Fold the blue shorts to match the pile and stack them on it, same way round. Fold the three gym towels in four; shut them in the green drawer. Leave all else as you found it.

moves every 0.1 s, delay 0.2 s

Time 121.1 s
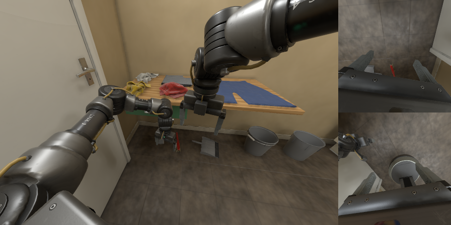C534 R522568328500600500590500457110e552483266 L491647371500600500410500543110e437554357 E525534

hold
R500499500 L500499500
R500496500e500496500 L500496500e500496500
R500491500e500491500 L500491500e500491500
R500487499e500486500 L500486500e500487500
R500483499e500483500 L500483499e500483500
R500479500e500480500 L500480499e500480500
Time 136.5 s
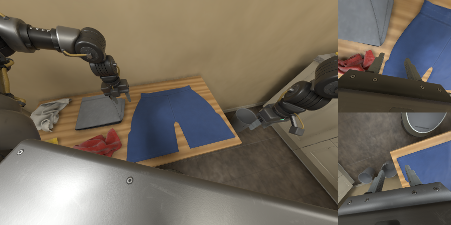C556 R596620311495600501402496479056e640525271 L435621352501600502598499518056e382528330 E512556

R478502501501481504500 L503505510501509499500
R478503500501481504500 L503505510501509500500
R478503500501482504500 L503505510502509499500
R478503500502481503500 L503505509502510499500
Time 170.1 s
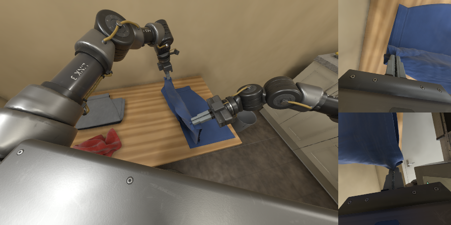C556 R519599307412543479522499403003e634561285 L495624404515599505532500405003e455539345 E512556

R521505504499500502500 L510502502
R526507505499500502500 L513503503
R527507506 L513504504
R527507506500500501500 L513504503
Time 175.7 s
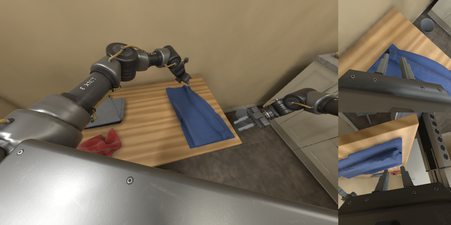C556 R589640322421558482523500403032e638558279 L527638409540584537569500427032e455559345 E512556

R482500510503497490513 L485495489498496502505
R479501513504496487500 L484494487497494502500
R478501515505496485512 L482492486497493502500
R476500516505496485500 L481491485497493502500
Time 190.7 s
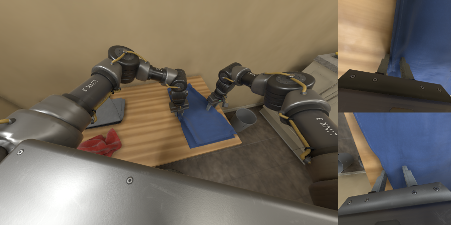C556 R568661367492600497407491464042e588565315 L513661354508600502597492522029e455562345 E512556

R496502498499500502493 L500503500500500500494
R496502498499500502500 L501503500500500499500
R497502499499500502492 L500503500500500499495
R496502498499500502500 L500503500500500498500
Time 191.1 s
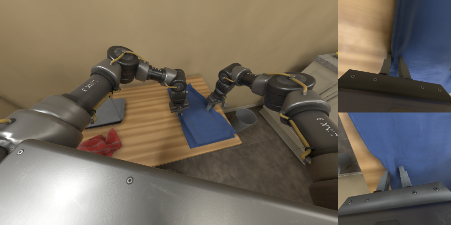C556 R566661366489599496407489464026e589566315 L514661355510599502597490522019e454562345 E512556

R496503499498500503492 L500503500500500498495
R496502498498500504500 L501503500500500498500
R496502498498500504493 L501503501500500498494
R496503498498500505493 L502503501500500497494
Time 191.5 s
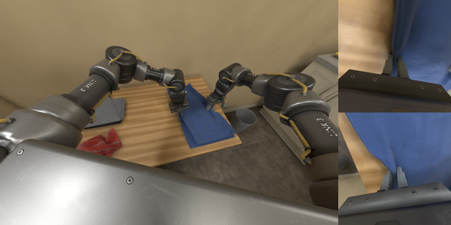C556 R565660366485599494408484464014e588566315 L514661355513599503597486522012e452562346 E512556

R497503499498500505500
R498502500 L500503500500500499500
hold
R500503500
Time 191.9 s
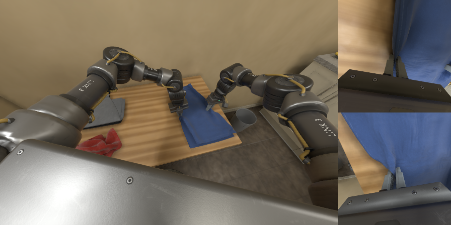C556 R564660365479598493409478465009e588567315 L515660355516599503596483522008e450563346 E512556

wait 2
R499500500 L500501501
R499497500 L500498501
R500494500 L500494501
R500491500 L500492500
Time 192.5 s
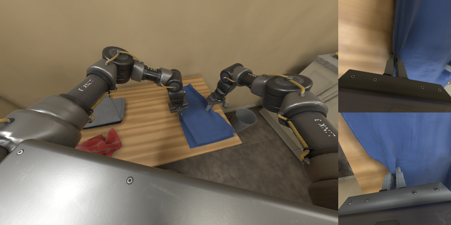C556 R563660365478597492409477465009e588567315 L515660355517599503596483522007e449562346 E512556

R500488500 L499489500500500500490
R500486500 L499487500
R500485500 L500485500
R500485500 L500485500
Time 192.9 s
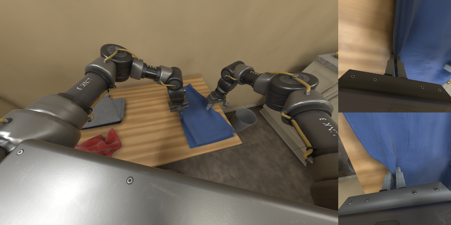C556 R563657365479597492409477465009e590565314 L514657354517599503596483522005e448560346 E512556

R500485500 L500485500
R500485500 L499485500
R500486500 L500485500
R500486500 L500486500
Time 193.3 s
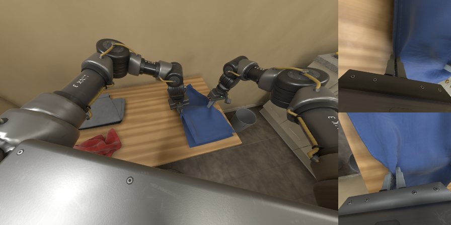C556 R563651365479597492409477465009e592561314 L514651354517599503596483522004e448556347 E512556

R500487500 L499488500
R500489500 L500489500
R500491499 L500491499
R500492499 L500493499
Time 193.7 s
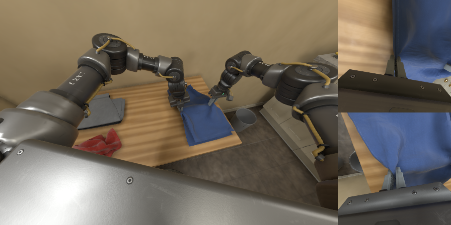C556 R563645365479597492409477465009e593557314 L514645355517599503596483522004e447553347 E512556

L500496500
L500498500
hold
hold
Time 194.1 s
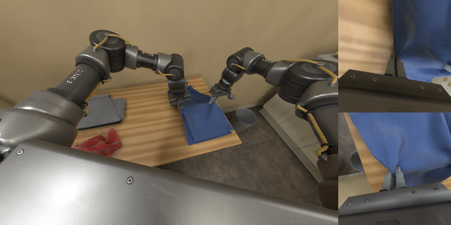C556 R563642365479597492409477465009e594555314 L514642355517599503596483522004e446551347 E512556

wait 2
R500495500 L499495500
R500490500 L499490500501500501500
R500485500501500500500e505484498 L500486499
R500483500502500500500 L501483498501500501500
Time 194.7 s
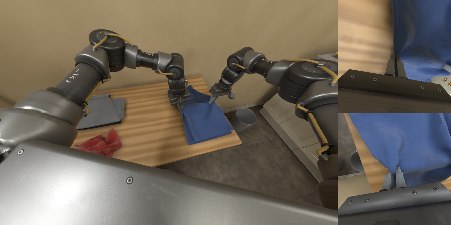C556 R563641365478597492409477465009e594554314 L514640355516599504596483522004e446549347 E512556

R501479500502500500500 L500480499502500501500
R500478500502500500500 L500478499
R500475500502500500500 L500476500502500501500
R500475500502500500500e508482496 L499475500502500501500
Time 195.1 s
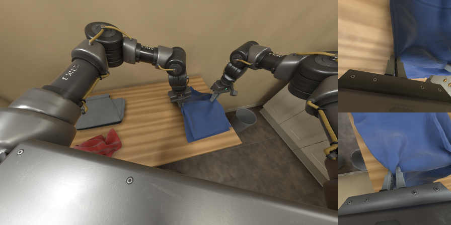C556 R563633365478597495409478464009e597548313 L515633354515599506596484522004e447544347 E512556

R500475500502500500500e505478496 L500475499502500501500
R500475499502500500500e505479495 L500475499502500501500e501478497
R500475499 L500476499502500501500
R501474500502500501500 L500475499
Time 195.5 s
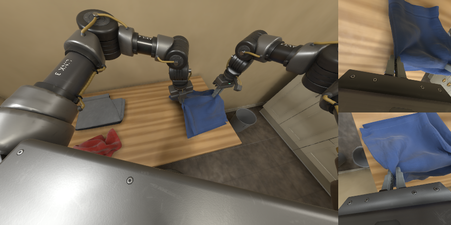C556 R563623365478598497409479464009e600540311 L515623354514599509596484521004e447536346 E512556

R500475500 L500475499502500501500
R500475500502500500500e504480494 L499475499502500501500e501476494
R500474500504500501500e507477491 L500475499504500501500e504470492
R500474499506500502500 L500474500506500501500e504471491
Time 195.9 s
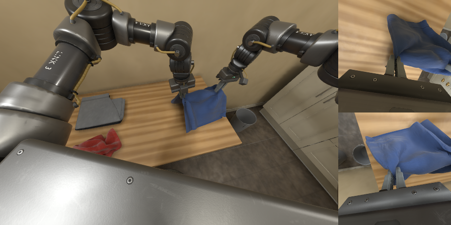C556 R563612365478597500409479463009e602533309 L514612354513598512597485521004e447527344 E512556

R501473499506500502500 L500474499507500502500e505474491
R501474500506500502500 L500474499506500502500e505473489
R500474500506500502500 L500474500506500502500e506469486
R499474500506500503500 L499474500506500502500e505471486
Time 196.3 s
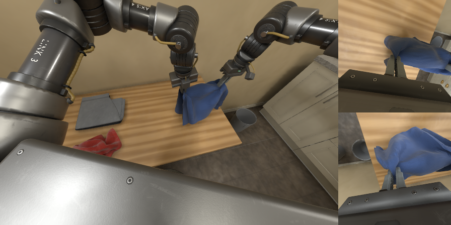C556 R563603365475597507410480462009e606527305 L515603354511597519597485520004e448519342 E512556

R499473500507500503500 L500474499507500502500
R500473499507500503500 L500473499507500502500
R500474499506499502500 L500474499507500502500e504475485
R500476500506500502500 L500475500506500501500e505472482
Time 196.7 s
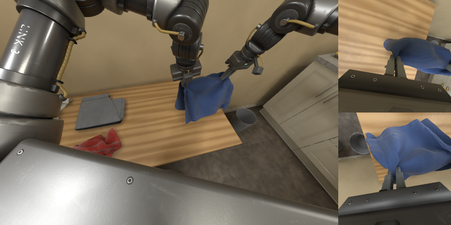C556 R563593365472595516411480460009e612523300 L515593354509596528597485518004e451507336 E512556

R500478500506500502500 L500478500506500501500e504476484
R500480500505500502500 L499480500505500501500e503483488
R500484499503499502500 L500484499504500501500
R500487500502500501500 L500487500503500501500
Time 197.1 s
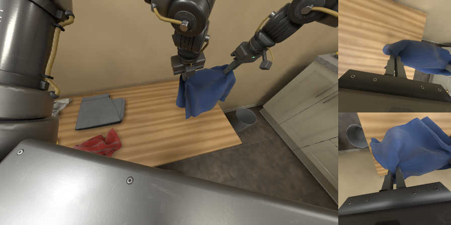C556 R563583365469592524411481458009e616519296 L515583354507593537597485517004e452497330 E512556

R500493500
R499497500501500500500 L499497500
hold
hold
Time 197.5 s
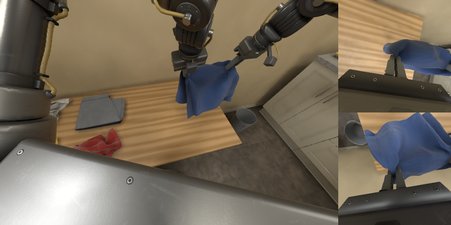C556 R563579365468591526411481458009e618517294 L515579354506592540598486517004e453494327 E512556

hold
hold
hold
hold
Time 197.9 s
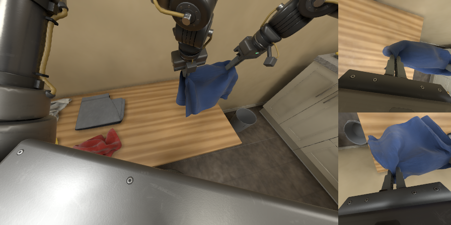C556 R563579365468591527412481457009e618517293 L515579354506592540598486517004e453494327 E512556

hold
hold
hold
hold
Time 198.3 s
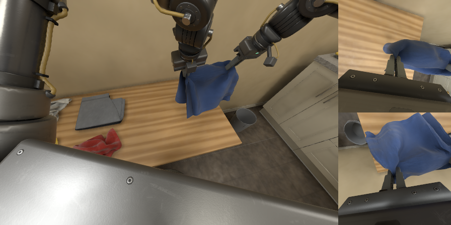C556 R563579365468591527412481457009e618517293 L515579354506592540598486517004e453494327 E512556

hold
hold
hold
hold
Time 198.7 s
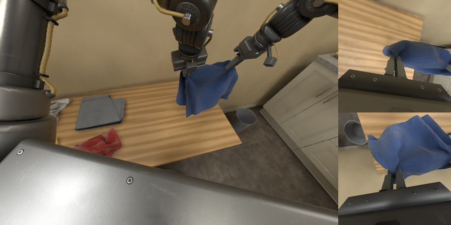C556 R563579365468591527412481457009e618517293 L515579354506592540598486517004e453494327 E512556

hold
hold
hold
hold
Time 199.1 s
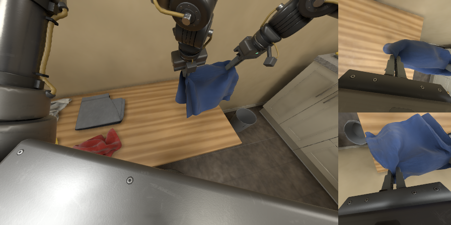C556 R563579365468591527412481457009e618517293 L515579354506592540598486517004e453494327 E512556

hold
B500500506
B500500518
B500500532
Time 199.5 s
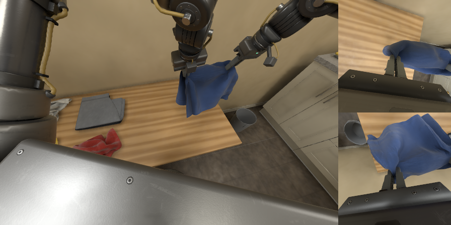C556 R563579365468591527412481457009e618517293 L515579354506592540598486517004e453494327 E512556

R497499501 B500500543
B500500553
L497500500 B500500563
R498499500 B500500569
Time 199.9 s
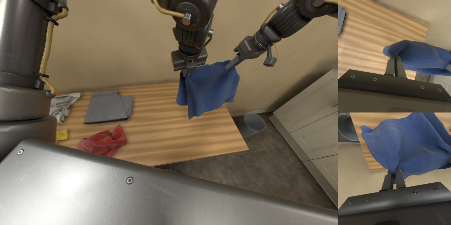C556 R563579365467591527412481457009e619517291 L514579354506592540598486517004e455494328 E512556

B500500574
B500500576
L499499499 B500500578
B500500574
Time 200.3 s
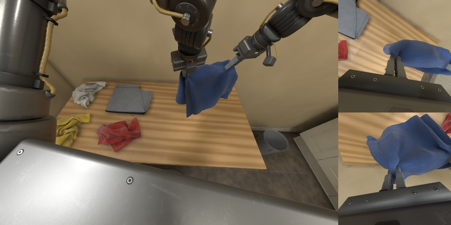C556 R563579365468591527412481457008e619517290 L514579354507592540598486516004e456494328 E512556

L500498499500499500500 B500500572
B500500565
L500499499 B500500557
B500500546
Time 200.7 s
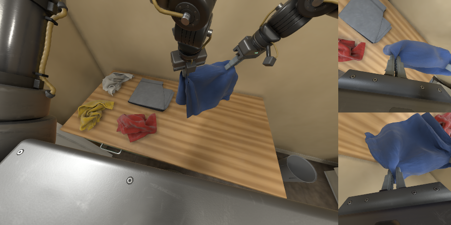C556 R563579365468591527412481457008e619517291 L514579354506592539598486517004e455494328 E512556

R502499498 B500500536
L502499499 B500500523
B500500511
R503500499
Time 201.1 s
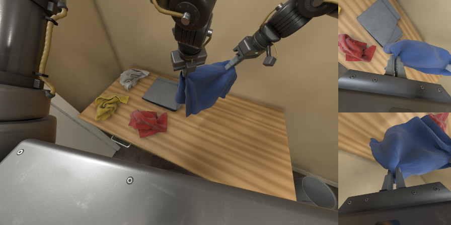C556 R563579365468591527411481457008e618517292 L514579354507592539597486517004e454494327 E512556

hold
L501500499
hold
hold
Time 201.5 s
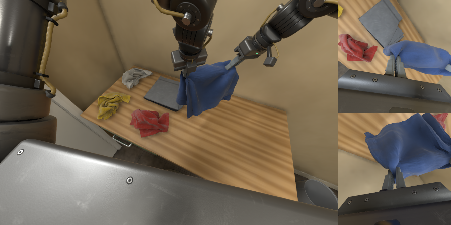C556 R563579365468591527412481458008e618518294 L515579354506592540598486517004e453494327 E512556

hold
R500499499
hold
hold
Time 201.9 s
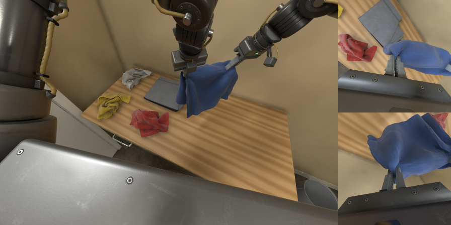C556 R563579365468591527412481457008e618518293 L515579354506592540597486517004e453494327 E512556

hold
hold
hold
hold
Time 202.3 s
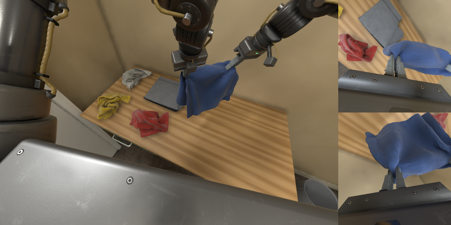C556 R563579365468591527412481457008e618518293 L515579354506592540598486517004e453494327 E512556

hold
hold
hold
hold
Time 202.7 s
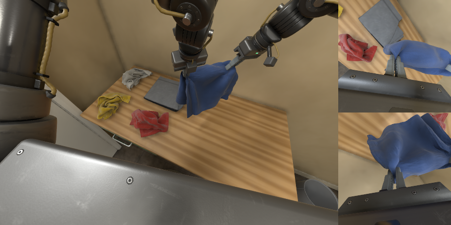C556 R563579365468591527412481457008e618518293 L515579354506592540598486517004e453494327 E512556

hold
hold
hold
hold
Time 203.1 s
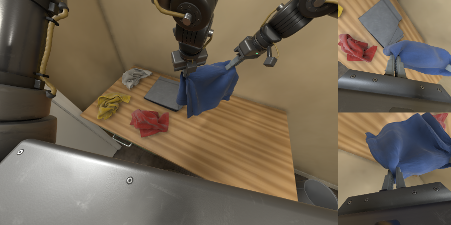C556 R563579365468591527412481457008e618518293 L515579354506592540598486517004e453494327 E512556

hold
hold
hold
hold
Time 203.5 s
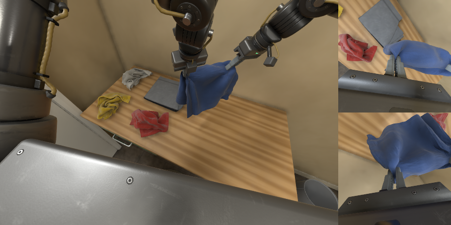C556 R563579365468591527412481457008e618518293 L515579354506592540598486517004e453494327 E512556

hold
hold
hold
hold
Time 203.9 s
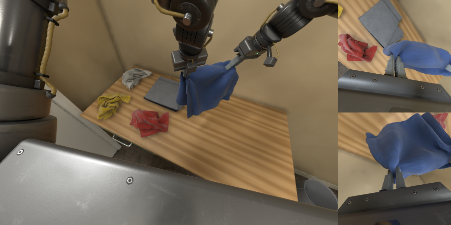C556 R563579365468591527412481457008e618518293 L515579354506592540598486517004e453494327 E512556

hold
hold
hold
hold
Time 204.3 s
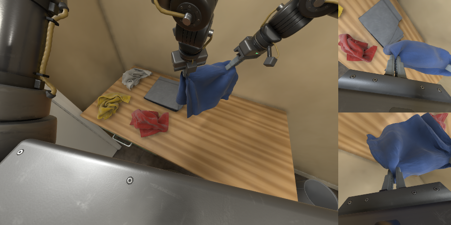C556 R563579365468591527412481457008e618518293 L515579354506592540598486517004e453494327 E512556

hold
hold
hold
hold
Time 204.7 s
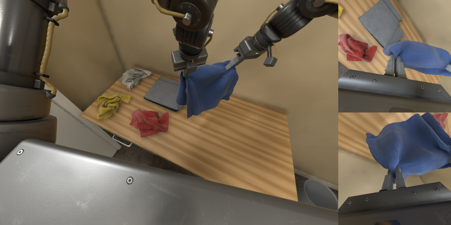C556 R563579365468591527412481457008e618518293 L515579354506592540598486517004e453494327 E512556

hold
hold
hold
hold
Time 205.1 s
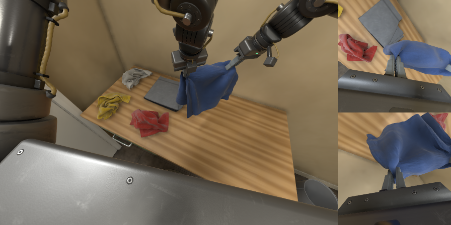C556 R563579365468591527412481457008e618518293 L515579354506592540598486517004e453494327 E512556

hold
hold
R497500503501501500500 L497500505501501500500
R494500507501502500500 L494500512501502500500
R492500511502503500500 L491500519501503500500
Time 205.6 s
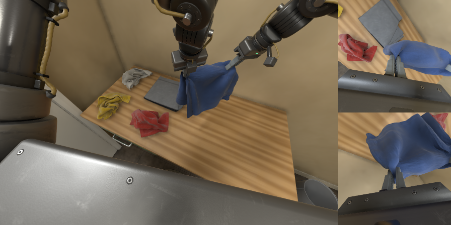C556 R563579365468591527411481458008e618518293 L515579354506592540598486517004e453494327 E512556

R490500514502505500500 L489500523502504500500
R488500516503506501500 L487500527503506500500
R487499518504507501500 L486500529504507500500
R487500519504507501500 L486500531504507500500
